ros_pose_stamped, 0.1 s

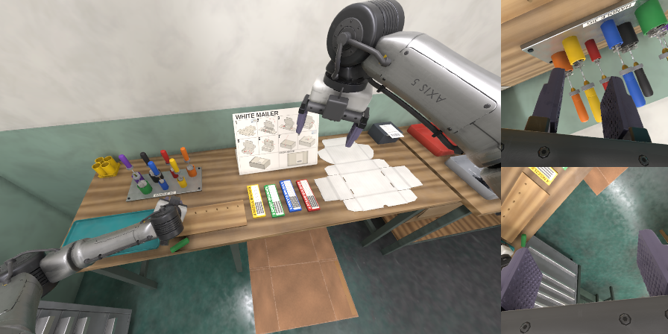R 582 19 491, 0 0 -100, 0 -100 0, 94. L 411 442 127, 50 59 -64, -33 81 49, 38. Camera 230 33 740, 59 27 -76, 42 -91 0
right_pose: {position: {x: 0.5818, y: 0.0189, z: 0.4912}, orientation: {x: -1.000, y: 0.000, z: 0.000, w: 0.001}}
right_gripper: {position: 0.0940}
left_pose: {position: {x: 0.4114, y: 0.4419, z: 0.1267}, orientation: {x: -0.081, y: 0.901, z: 0.301, w: 0.303}}
left_gripper: {position: 0.0378}

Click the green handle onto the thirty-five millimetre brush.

right_pose: {position: {x: 0.5819, y: 0.0190, z: 0.4912}, orientation: {x: -1.000, y: 0.000, z: 0.000, w: 0.000}}
left_pose: {position: {x: 0.3741, y: 0.4183, z: 0.1066}, orientation: {x: 0.023, y: 0.947, z: 0.256, w: 0.193}}
